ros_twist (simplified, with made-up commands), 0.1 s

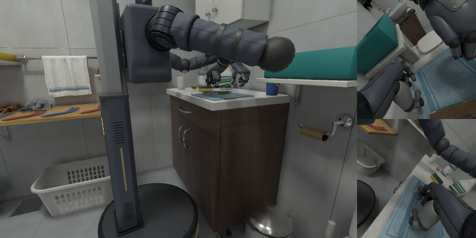R 372 -41 910, 0 9 -100, 5 100 9, 14, tips 18 26 106, 17 67 108, 7 44 74, -10 40 66, -21 39 59. L 541 -48 908, 1 5 -100, 5 100 5, 14, tips 17 -26 106, 17 -68 108, 7 -43 74, -10 -40 66, -21 -39 60. Base. Camera -173 -810 1000, 40 88 -26, 91 -42 -3

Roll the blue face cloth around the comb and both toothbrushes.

right_twist: {linear: {x: 0.010, y: 0.157, z: 0.022}, angular: {x: -0.24, y: 0.01, z: 0.00}}
right_gripper: {position: 0.014}
right_thumb: {thumb_x: 0.000, thumb_y: 0.000, thumb_z: 0.000}
right_index: {index_x: 0.000, index_y: 0.000, index_z: 0.000}
right_middle: {middle_x: 0.000, middle_y: 0.000, middle_z: 0.000}
right_ring: {ring_x: 0.000, ring_y: 0.000, ring_z: 0.000}
right_little: {little_x: 0.000, little_y: 0.000, little_z: 0.000}
left_twist: {linear: {x: 0.016, y: 0.160, z: 0.017}, angular: {x: -0.13, y: -0.01, z: 0.00}}
left_gripper: {position: 0.014}
left_thumb: {thumb_x: 0.000, thumb_y: 0.000, thumb_z: 0.000}
left_index: {index_x: 0.000, index_y: 0.000, index_z: 0.000}
left_middle: {middle_x: 0.000, middle_y: 0.000, middle_z: 0.000}
left_ring: {ring_x: 0.000, ring_y: 0.000, ring_z: 0.000}
left_little: {little_x: 0.000, little_y: 0.000, little_z: 0.000}
cmd_vel: {linear: {x: 0.000, y: 0.000}, angular: {z: 0.00}}
